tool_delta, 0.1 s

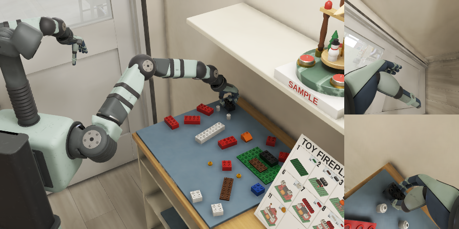R 175 1022 1403, 0 100 -1, 90 0 44, 27, tips 13 20 104, 20 59 105, 5 60 105, -8 34 52. L -417 829 1499, 0 100 0, -28 0 -96, 81, tips 13 10 103, 18 -89 104, 3 -89 105, -11 -90 102. Base. Camera 1063, -3 61 80, 100 5 0

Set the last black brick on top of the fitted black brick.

R475496477500500500485t502517495i499491498m499491497r500500499 L500501500 B500500500
